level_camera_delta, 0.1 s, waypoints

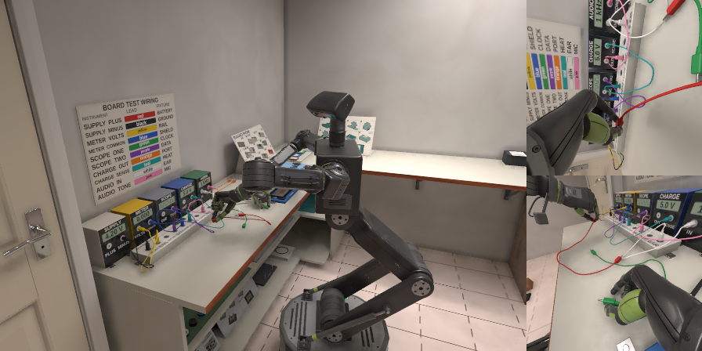R -9 650 1470, 29 74 -61, -91 0 -42, 10, tips 15 29 124, 15 65 126, 7 43 74, -10 41 65, -22 39 58. L -202 573 1190, -56 72 -41, 67 10 -74, 1, tips 15 -35 125, 16 -56 126, 6 -45 63, -10 -42 56, -22 -41 51. Base. Camera 665, -1 32 95, 100 2 0

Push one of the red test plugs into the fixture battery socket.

R500500500501500500501t500500500i500500500m500500500r500499501l500500500 L500500500500500500499t502482494i503516494m500500500r500500500l501501501 B500500500
